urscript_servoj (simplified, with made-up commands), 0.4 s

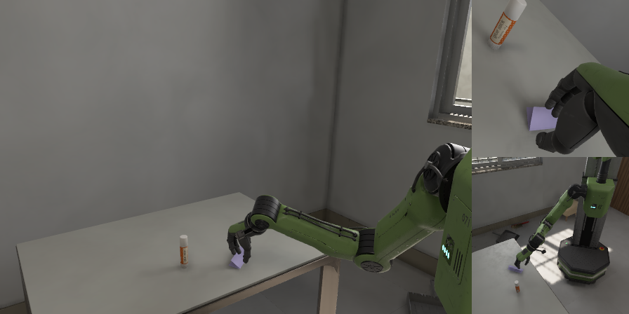R joints 14 33 99 -87 42, 518 -439 516, -4 -15 -99, 71 -70 8, 33, tips 15 25 124, 21 76 126, 6 70 125, -10 40 66. Torso joints 346. Camera 351 538 1101, 18 -94 -27, -98 -19 1
servoj([0.2428, 0.5837, 1.7322, -1.5217, 0.7263])
rq_move(167)
set_thumb([0.015, 0.025, 0.124])
set_index([0.021, 0.076, 0.126])
set_middle([0.006, 0.070, 0.125])
set_ring([-0.010, 0.040, 0.066])
set_torso([0.346])

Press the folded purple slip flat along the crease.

servoj([0.2028, 0.5968, 1.7445, -1.3968, 0.4652])
set_thumb([0.015, 0.024, 0.125])
set_middle([0.006, 0.069, 0.125])
set_ring([-0.010, 0.040, 0.065])
